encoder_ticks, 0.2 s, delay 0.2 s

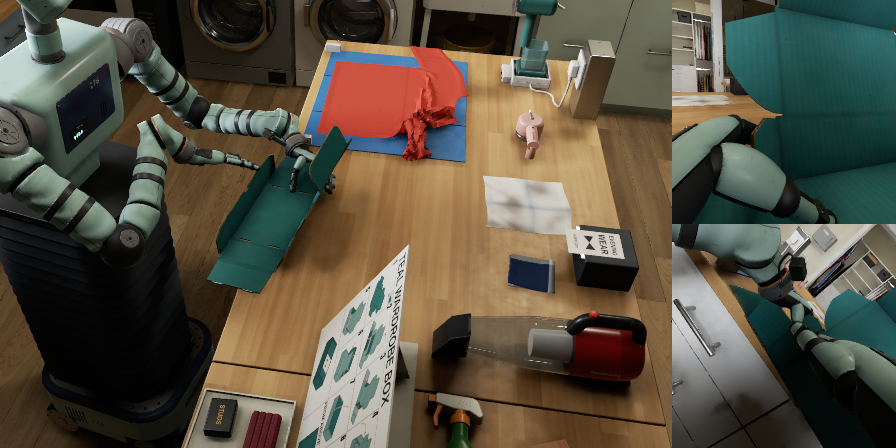R joints 55 10 -70 119 47 -121 111, 340 112 938, 18 9 -98, 88 42 21, 28, tips 47 87 63, 22 120 82, 0 134 78. L joints 17 27 -4 98 80 -49 28, 540 182 917, 20 -79 -57, -97 -7 -25, 77, tips 22 1 104, 18 -89 104, 3 -90 105. Torso joints 276. Base. Camera 1010 -1021 1966, -23 70 -67, 94 33 2
2678,2165,1247,3407,2583,673,3309,28,47,87,63,22,120,82,0,134,78,2236,2350,2003,3159,2957,1487,2371,77,22,1,104,18,-89,104,3,-90,105,276,0,0,2048

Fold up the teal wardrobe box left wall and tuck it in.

2696,2220,1360,3454,2647,602,3308,25,47,87,63,22,120,82,4,130,85,2232,2344,2002,3154,2957,1494,2349,81,9,9,101,18,-89,105,3,-90,105,276,0,0,2048
